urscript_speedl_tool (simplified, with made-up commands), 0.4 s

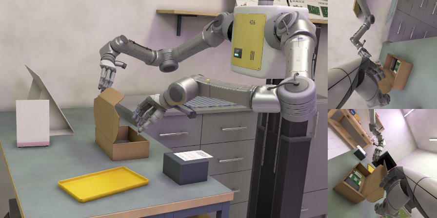R -240 311 1702, -20 89 -40, 30 -34 -89, 46, tips 13 19 134, 24 81 136, 6 82 135, -11 82 132. L -59 366 1348, -61 79 5, 16 19 -97, 46, tips 13 -19 134, 25 -81 136, 6 -83 135, -12 -83 132. Base. Camera 522, 1 22 98, 100 -6 0

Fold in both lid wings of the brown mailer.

right: speedl(in_tool([-0.010, -0.025, 0.056, -0.06, -0.30, -1.01]), a=5)
right: rq_move(149)
right: set_thumb([0.001, 0.002, 0.000])
right: set_index([0.000, -0.004, 0.000])
right: set_middle([-0.001, 0.005, 0.000])
right: set_ring([0.000, 0.000, 0.000])
left: speedl(in_tool([-0.024, 0.024, 0.027, 0.08, -0.13, 0.68]), a=5)
left: rq_move(156)
left: set_thumb([0.001, -0.009, 0.000])
left: set_index([0.000, 0.006, 0.000])
left: set_middle([0.000, 0.002, 0.000])
left: set_ring([0.000, 0.000, 0.000])
set_base([0.000, 0.000, 0.000])
